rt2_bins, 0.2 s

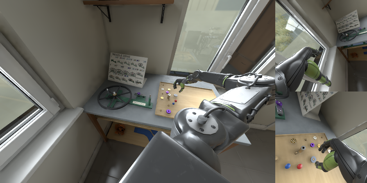R 221 -743 98, 0 -2 -100, 92 -38 0, 39, tips 15 20 124, 24 74 125, 6 74 125, -10 40 66, -21 39 60. L 203 270 500, 24 -11 -97, -86 43 -26, 96, tips 15 12 123, 21 -106 124, 4 -106 125, -13 -107 122, -28 -104 102. Base. Head -48 42. Camera 74 -63 617, 50 -55 -67, -74 -67 0

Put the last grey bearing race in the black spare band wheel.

0 122 122 105 128 128 128 150 128 128 128 128 128 128 128 128 128 128 128 128 128 128 128 128 128 128 128 128 128 0 128 128 128 128 128 128 128 128 128 128 128 128 128 128 128 128 128 128 128 128
